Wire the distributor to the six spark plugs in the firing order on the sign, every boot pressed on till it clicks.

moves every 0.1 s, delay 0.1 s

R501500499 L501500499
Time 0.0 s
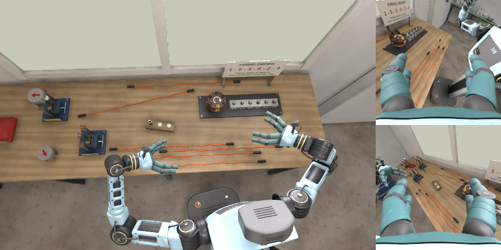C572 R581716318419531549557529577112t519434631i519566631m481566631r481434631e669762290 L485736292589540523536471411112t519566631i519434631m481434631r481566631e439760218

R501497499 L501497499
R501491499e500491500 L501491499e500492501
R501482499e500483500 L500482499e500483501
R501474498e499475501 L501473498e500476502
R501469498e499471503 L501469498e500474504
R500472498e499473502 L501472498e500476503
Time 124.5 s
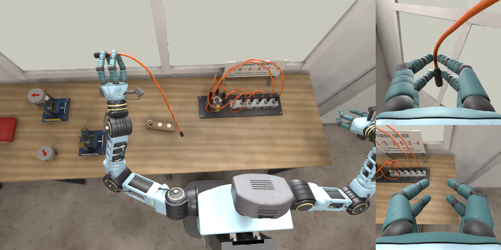C572 R679726333496571570600500506032t518476631i519524631m481524631r481476631e678745247 L446647352495449586516584551003t518504631i519484631m481486631r481512630e433741271

hold
hold
hold
hold
hold
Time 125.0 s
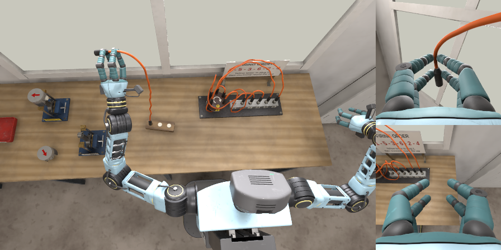C572 R678726335496572570600500506032t518476631i519524631m481524631r481476631e678745247 L446648355495449586516585551003t518504631i519484631m481486631r481512630e433741271

hold
hold
hold
hold
hold
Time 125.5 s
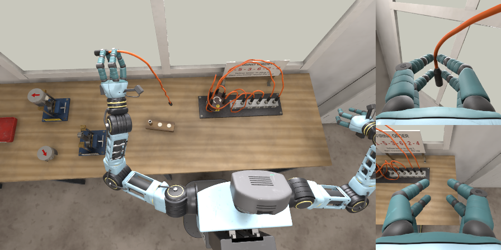C572 R678727335496572570600500506032t518476631i519524631m481524631r481476631e678745247 L446648355495449586516585551003t518504631i519484631m481486631r481512630e433741271

hold
hold
hold
hold
hold
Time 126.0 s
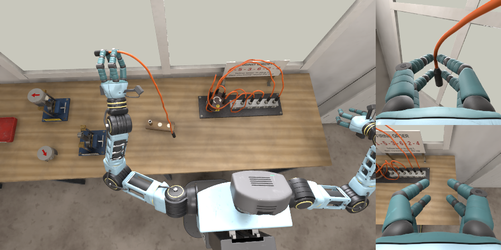C572 R679726335496572570600500506032t518476631i519524631m481524631r481476631e678745247 L446648355495449586516585551003t518504630i519484631m481486631r481512630e433741271

hold
hold
hold
hold
hold
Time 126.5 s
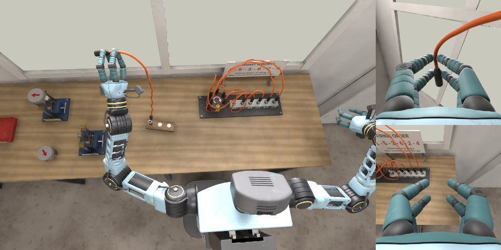C572 R679726335496572570600500506032t518476631i519524631m481524631r481476631e678745247 L446648354495449586516585551003t518504630i519484631m481486631r481512630e433741271

hold
hold
hold
hold
hold
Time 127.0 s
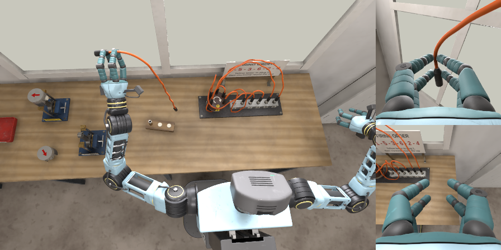C572 R679726335496572570600500506032t518476631i519524631m481524631r481476631e678745247 L446648354495449586516585551003t518504630i519484631m481486631r481512630e433741271

hold
hold
hold
Li500550455
hold
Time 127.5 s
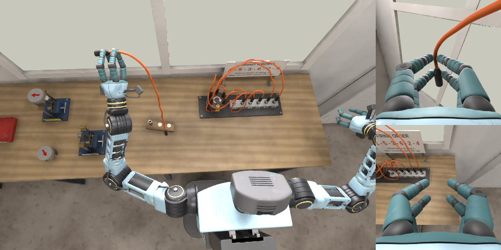C572 R679726335496572570600500506032t518476631i519524631m481524631r481476631e678745247 L446648354495449586516585551003t518504630i519484631m481486631r481512630e433741271

hold
hold
hold
hold
hold
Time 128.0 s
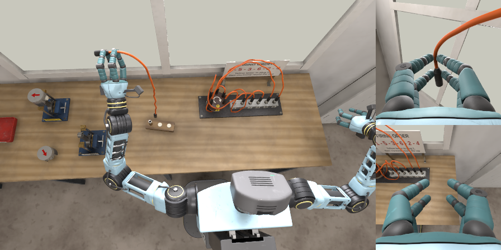C572 R679726335496572570600500506032t518476631i519524631m481524631r481476631e678745247 L446648354495449586516585551003t518504630i519484631m481486631r481512630e433741271

hold
hold
hold
L510499498
L523499497
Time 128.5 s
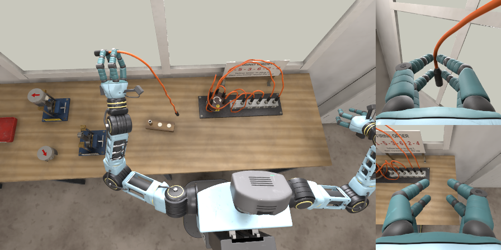C572 R679726335496572570600500506032t518476631i519524631m481524631r481476631e678745247 L446648354495449586516585551003t518504630i519484631m481486631r481512630e433741271

L540499497500501500500
L553499496500502500500
L562499496500504500500
L567499495500505500500
L568499495501506500500
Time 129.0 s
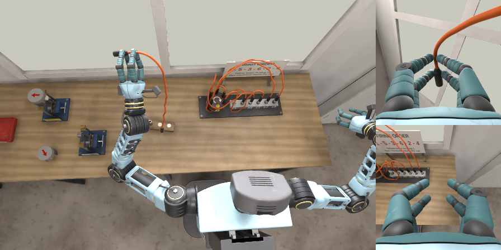C572 R678726335496572570600500506032t518476631i519524631m481524631r481476631e678745247 L463648354496450586517585550003t518504630i519484631m481486631r481512630e437742280

L568499495501506500500
L567499495500507500500
L567500495500508500500e532491532
L567500495500508501500e532489529
L567499495499509501500
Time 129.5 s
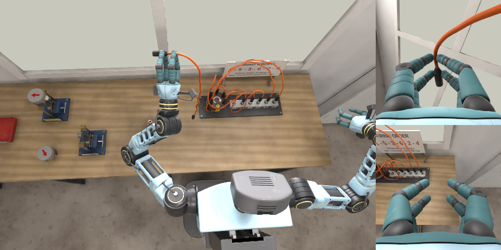C572 R679727335496572570600500506032t518476631i519524631m481524631r481476631e678745247 L493648353504450586522585549003t518503630i519484631m481486631r481512630e450740297

L566499496497511502500
L566499496496512502500
L565499496494513504500
L565499495492515505500e535480517
L565499495490516506500e533476514
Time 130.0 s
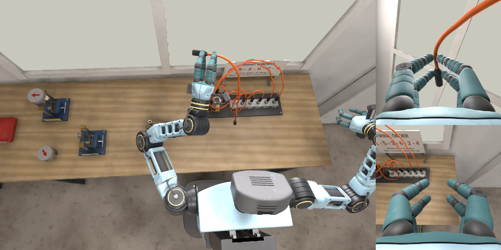C572 R679727335496572570600500506032t518476631i519524631m481524631r481476631e678745247 L524648353519454587527587541003t518503630i519484631m481486631r481512630e466733308

L565499495489517507500e533473512
L565499496487516507500
L565499496486516507500
L565500496485515507500
L563504495485515507500
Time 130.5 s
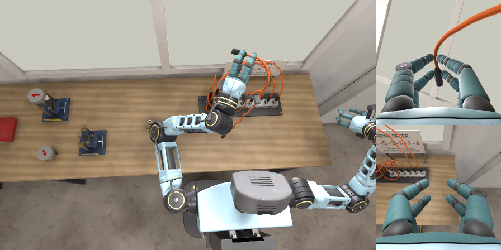C572 R679727335496572570600500506032t518476631i519524631m481524631r481476631e678745247 L554648352542472586525595519003t518503630i519484632m481486631r481512630e482722314

L557514495483514507500
L547527496482514506500
L528543497482512505500
L509555497482511505500e497524502
L492561497483509504500e483533503
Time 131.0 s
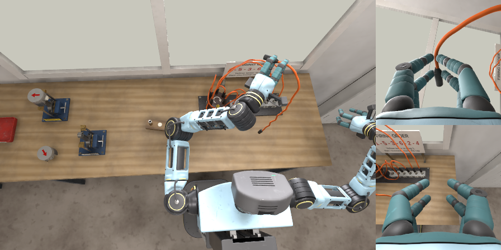C572 R679727335496572570600500506032t518476631i519524631m481524631r481476631e678745247 L579657351561498579516598490003t518503630i519484632m481486631r481512630e497717314

L481563497485507504500e477539500
L474561496486506504500
L470561495486505504500
L466559494485504504500
R498501498 L464557494484503505500
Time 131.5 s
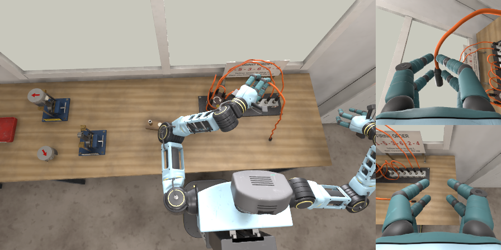C572 R679726335496572570600500506032t518476631i519524631m481524631r481476631e678745247 L572685350569519570509594467003t518503630i519484632m481486631r481512630e487734314

R492508500502498500500 L460555493484503505500t501467474
R485517502503495499500 L458553492484502506500
R480525507506490499500 L456552491483501507500
R477530511509485499500 L456550491483500507500
R477533515511481500500 L456550491483500508500
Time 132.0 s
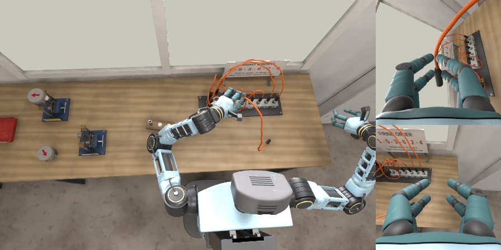C572 R675732336493569572599499511032t518476631i519524631m481524631r481476631e676750245 L556710346569539560501584445003t518503630i519484632m481486631r481512630e472750306

R476534517511479501500 L457549491484499508500
R475535517510478501500 L457549491484498510500
R474536517508478502500e490515497 L457549491484498510500
R473537518506477502500e494509501 L456550491484498511500
R472539519504477501500 L455550491484497512500
